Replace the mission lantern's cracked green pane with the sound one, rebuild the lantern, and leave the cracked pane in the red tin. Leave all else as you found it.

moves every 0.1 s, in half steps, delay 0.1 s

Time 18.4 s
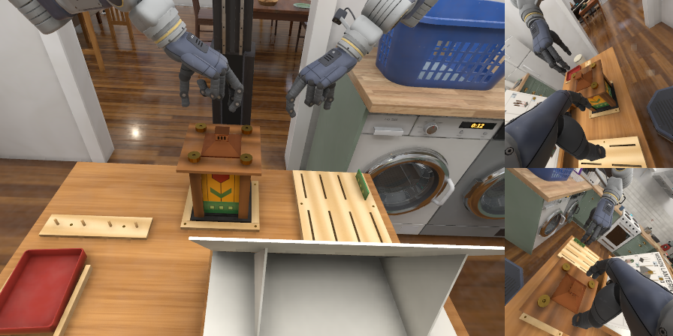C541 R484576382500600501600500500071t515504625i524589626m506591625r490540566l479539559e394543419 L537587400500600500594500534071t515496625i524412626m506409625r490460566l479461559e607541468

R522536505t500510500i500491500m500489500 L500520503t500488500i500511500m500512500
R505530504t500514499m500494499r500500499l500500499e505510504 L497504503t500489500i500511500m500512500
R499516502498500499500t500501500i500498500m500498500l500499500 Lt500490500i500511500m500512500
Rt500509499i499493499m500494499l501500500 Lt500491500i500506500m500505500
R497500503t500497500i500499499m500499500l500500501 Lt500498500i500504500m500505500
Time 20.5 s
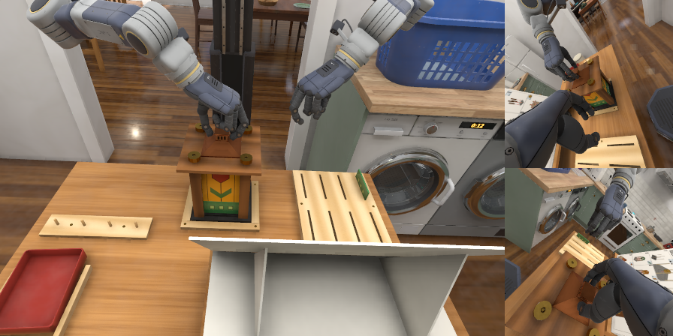C541 R487591382500600500600500500033t515522624i524570625m506570626r490540566l478539560e397550422 L537590400500600500594500534031t515476624i524430625m506430625r490460567l479461559e606543469

Rt500504500i500495500m500494500
Rt500504500i500495500m500494500
Rt500504500i500495500m500499500
R499498502t499500500i500499500m500498499
Rt500508499i499496499m500495498r500500499l501500499
Rt501516496i499493498m500491497r500500497l501500497
Rt502522493i499490496m500489495
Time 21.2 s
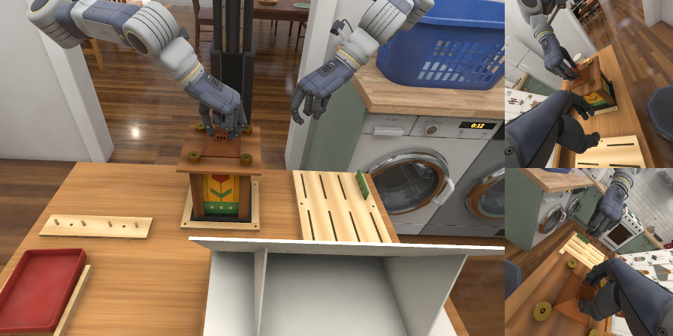C541 R487591382500600500600500500024t515526625i523565626m506564625r490540566l479539559e397550422 L537590400500600500594500534031t515476624i524430625m506430625r490460567l479461559e606543469

Ri499490497r500500497l501500497
Rt502520493i498488496m499487495r500500497l501500497
Rt502520494r500500497
Rr500500497l500500498
Rr500500497l500500498
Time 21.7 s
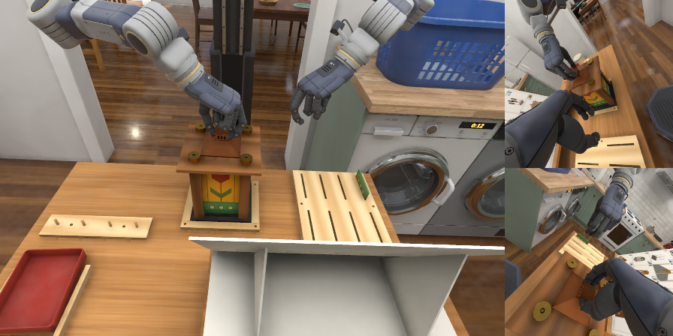C541 R487591382500600500600500500021t515528624i523564625m506564625r490540561l479539555e397550422 L537590400500600500594500534031t515476624i524430625m506430625r490460567l479461559e606543469

R497496503
R497480503499500502500r500501498l500501498
R496462502
R492456504e492476488
R484460507m500489496r500501499l500501499e487478494
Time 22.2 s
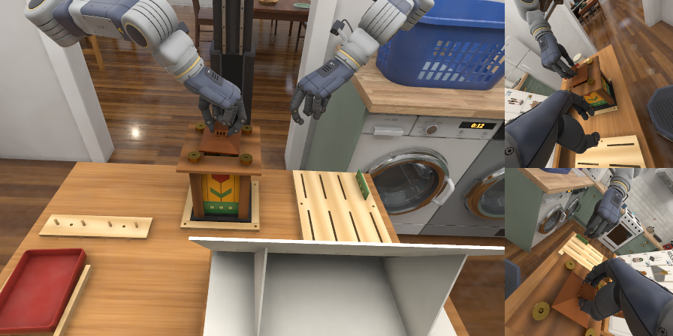C541 R487586382500600499600500500021t516528624i523564625m506563625r490540558l479540552e396547420 L537590400500600500594500534031t515476624i524430625m506430625r490460567l479461559e606543469

R460476514e471494517
R434492521e455506540
R415502529t501521494i499489497r499501499l500501499e446514557
R405506532e445514569
R402508532e448512574
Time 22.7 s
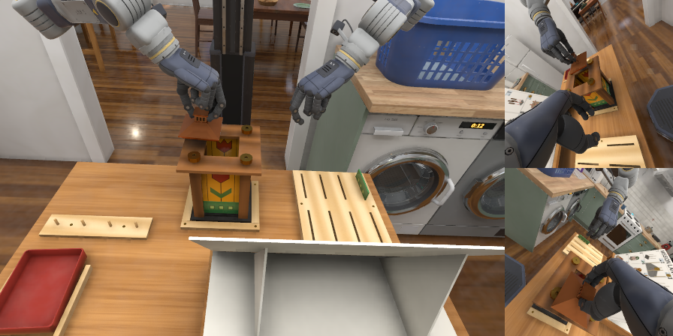C541 R471583387500600499600500500021t516528624i524564625m507563626r490542557l478542551e384548433 L537590400500600500594500534031t515476624i524430625m506430625r490460567l479461559e606543469

R404508530m499488495r500502499e455510575
R405510529e463508575
R408512528e468506575
R415522529e478508569
R423534525e485510563
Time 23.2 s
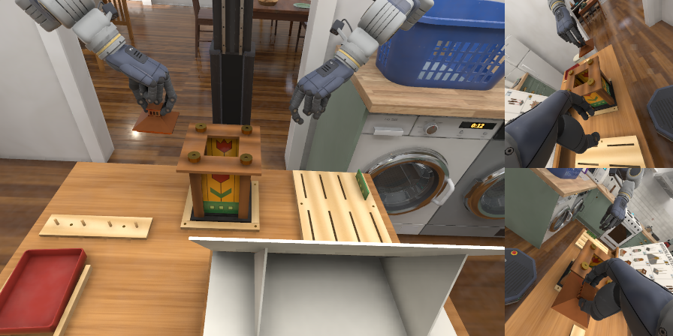C541 R445586395500600499600500500021t515528624i524564625m506563626r490543556l478542551e374551455 L537590400500600500594500534031t515476624i524430625m506430625r490460567l479461559e606543469

R432548520e495514555
R442562518e502518548
R452574515e507520542
R459584513e514522534
R464590512e517524527
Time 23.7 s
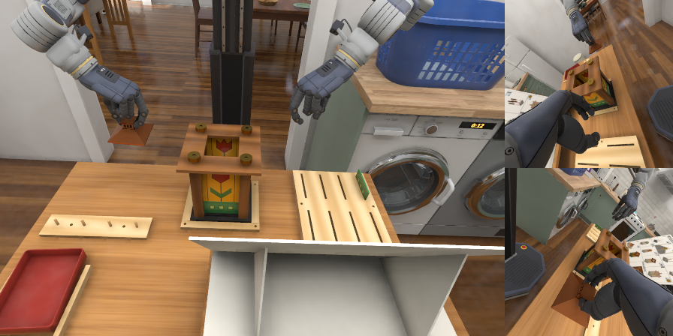C541 R428603400500600500600500500021t515528624i524564625m506563626r490543556l478542551e375557468 L537589400500600500594500534031t515476624i524430625m506430625r490460567l479461559e606543469

R466590514e516522521
R466588511e516520515
R467582512e517518508
R474564510
R484542507
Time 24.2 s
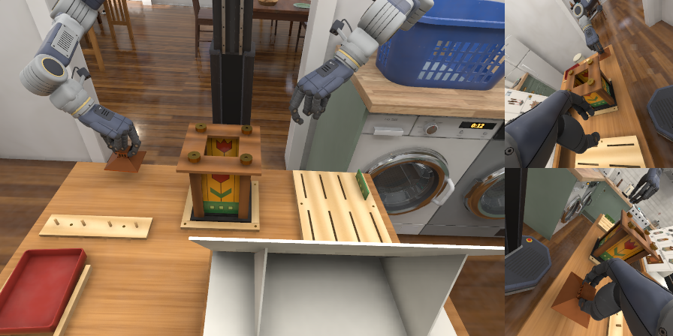C541 R419628403500600500600500500021t515528624i524564625m506563626r490543556l478542551e380562472 L537589400500600500594500534031t515476624i524430625m506430625r490460567l479461559e606543469

R492520504
hold
R500498503
R500498503
R500500503
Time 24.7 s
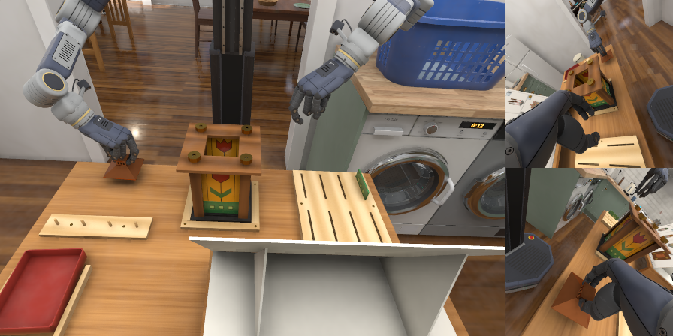C541 R417632403500600500600500500021t515528624i524564625m506563626r490543556l478542551e380563473 L537590400500600500594500534031t515476624i524430625m506430625r490460567l479461559e606543469

R500510503500500497500
R500520503498500493500
R502522501498500493500
R500522503498500493500t501516496i499492498m500491497
R500514503t500505499i500497499m500497499
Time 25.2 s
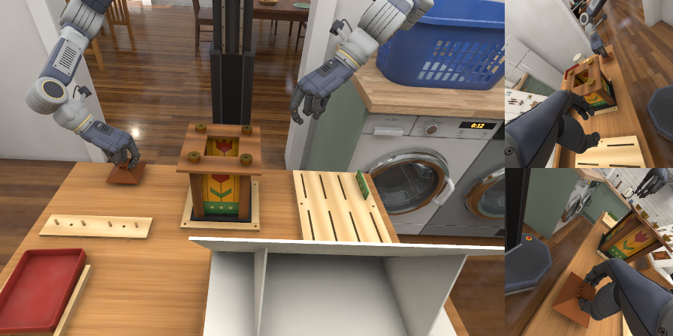C541 R417637403505600498600495500021t515528624i524564625m506563626r490543556l478542551e383565473 L537590400500600500594500534031t515476624i524430625m506430625r490460567l479461559e606543469

Rt500499500i500501500m500501500
Rt500498500i500502500m500502500
Rt500497500i500503500m500503500
Rt500496500i500504500m500504500
Rt500489500i500512500m500513500r500498504l500498504
Ri500512500m500513499l500499503
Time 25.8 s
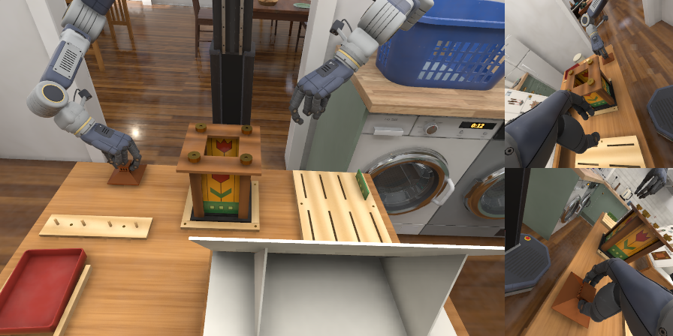C541 R417638403506600498600494500035t515521624i524571626m507571626r490543556l478541551e383566473 L537590400500600500594500534031t515476624i524430625m506430625r490460567l479461559e606543469

Rm500509499r500498507l501498506
Rt500498500r500499504l501500503
Rr500500502l500500503
Rr500500502l500500502
hold
Rr500500502
Rr500500502l501500501
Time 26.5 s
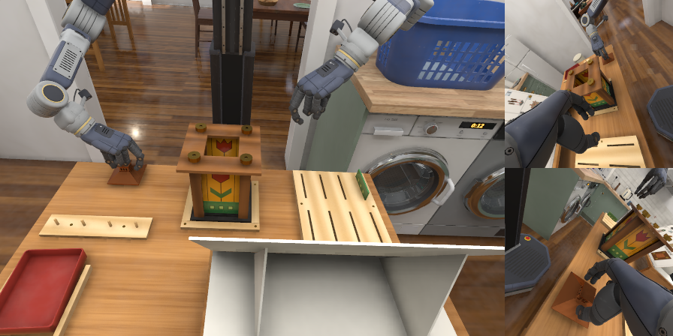C541 R417638403505600498600495500050t515514624i524579626m507579625r490541565l479540559e383566473 L537590400500600500594500534031t515476624i524430625m506430625r490460567l479461559e606543469

hold
Rr500499501
Rl500499501
hold
hold
R500498500
hold
R502500501
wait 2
R500476503t500505500i500495500m500495500 L491498495t500501500
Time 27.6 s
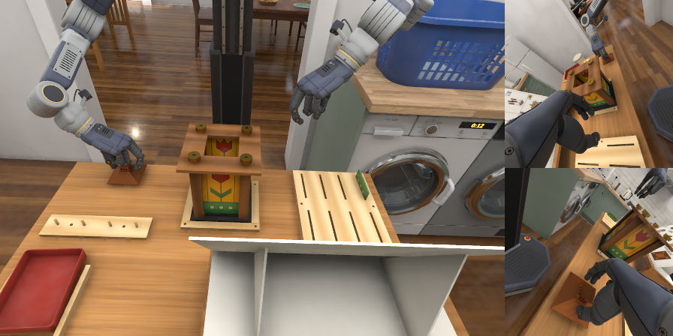C541 R417638403505600498600495500050t515514624i524579626m507579625r490540566l479539560e383566472 L537590400500600500594500534031t515476624i524430625m506430625r490460567l479461559e606543469

R503450500500502500500e482484506 L482498488
R513430490502508501500t500505500i500494500m500495500 L475496480
R528418479502514501500t500504500i500495500m500495500 L469494475
R537414470500518503500t500504500 L464494468
R543414465500520503500t500502500m500499500 L459494465
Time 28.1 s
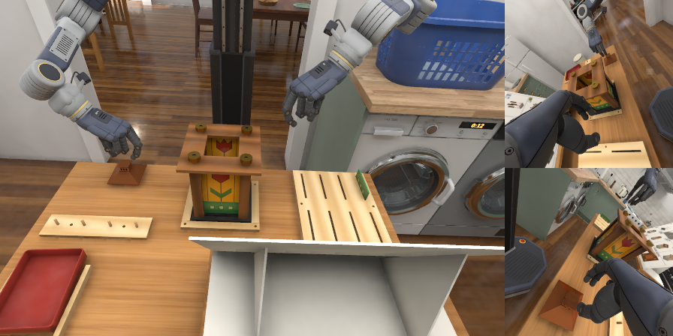C541 R422621399504600498600496493037t515520624i524572626m507572625r490540566l479539560e379562472 L530589394500600500594500534032t515477624i524430625m506430625r490460567l479461559e604543458

R544414464502520501500t500509498i499494499m500496499r500501498l500500498e485480465 L456494462e483494438
R546416465503522503500t500503500i499498500m500498500r500501500l501500500 L455494464e481492438
R549418465502522504500t499500500i500501500m500499500r500500501 L455494464e478494441
R552424465500520503500t500497501l500500501 L455492464
R559436462500516500500m500501500 L455494464
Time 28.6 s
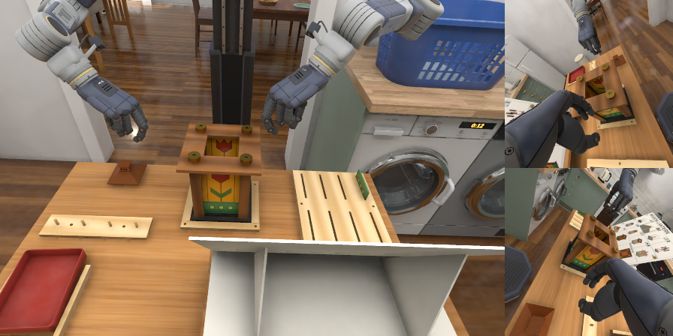C541 R435598389500600500596499473030t515525624i524569625m507569625r490540566l479539559e376556460 L518587383500600501594500534032t515477624i524430625m506430625r490460567l479461559e598541440

R567450461500510500500t500499500 L456494462
R578466460500506500500 L458494463
R586480457e528482415 L458494463
R591486457e535480415 L459496467
R589488459e544482420 L466498472
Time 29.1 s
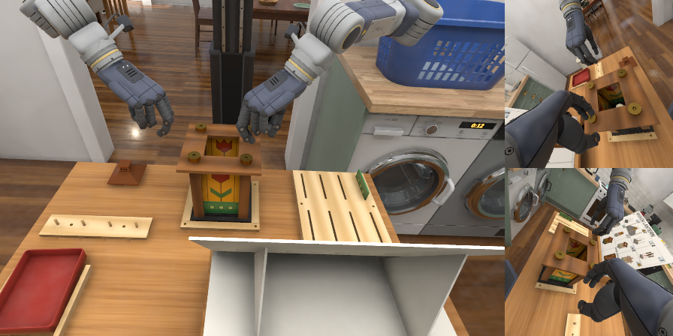C541 R455587377500600500594500466032t515523624i524571625m507570625r490540566l478539560e382551438 L505586372500600501594499534032t515477624i524430625m506430625r490460567l479461559e589540427

R581494463 L477506484
R568500470 L488514493
R544514484 L494518498
R518524494 L499518502
R503518500
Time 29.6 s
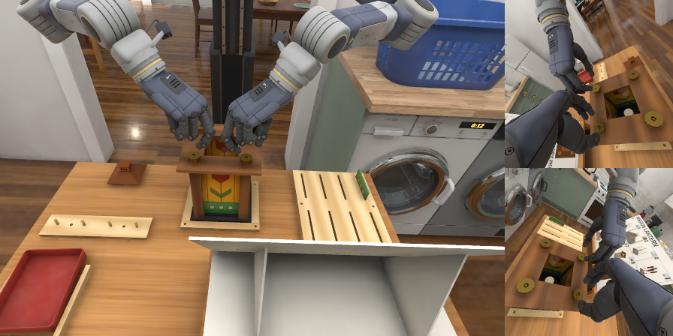C541 R473589368500600500594500466032t515523624i524571625m507570625r490540566l478539560e392550426 L501589368500600500594500534032t515477624i524430625m506430625r490460567l479461559e586541424

R497506503
hold
L500500503
hold
hold
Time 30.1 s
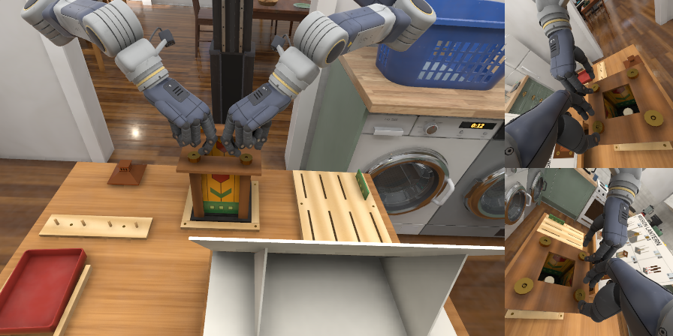C541 R473590368500600500594500466032t515523624i524571625m507570625r490540566l478539560e392550426 L501590368500600500594500534032t515477624i524430625m506430625r490460567l479461559e586542424

hold
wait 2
R499512502 L502512501
R499526502 L500526500e497508500
R500532503 L499530502e496510502
R502526501 L500526503e495510503
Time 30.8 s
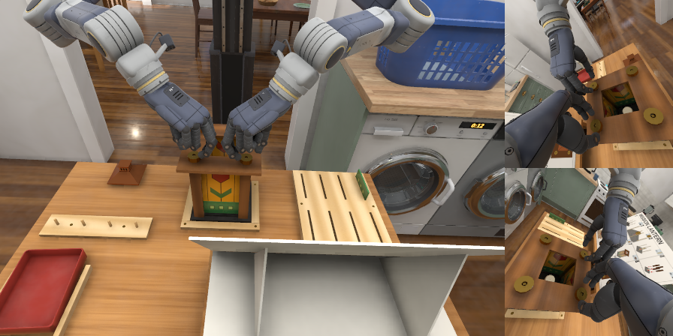C541 R473594368500600500594500466032t515523624i524571625m507570625r490540566l478539560e392553428 L501594368500600500594500534032t515477624i524430625m506430625r490460567l479461559e585543425

R500514503 L500516503
hold
R500500503
Rt500504500i500495500m500496500 Lt500495500i500505500m500504500
Rt500505500 Lm500505500
